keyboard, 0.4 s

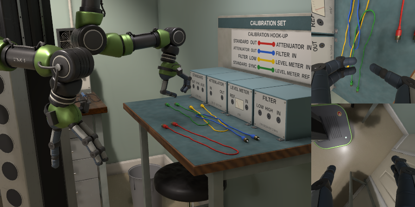R -208 329 805, 20 97 -10, 87 -23 -44, 126, tips 0 -75 146, 12 74 147, -12 74 147. L 83 316 1411, 35 93 14, -84 37 -39, 26, tips 0 22 129, 12 -21 130, -12 -21 130. Base. Camera 1257, -1 24 97, 100 5 0

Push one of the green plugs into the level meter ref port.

L> f7 w91 i2 e2 j5 x1
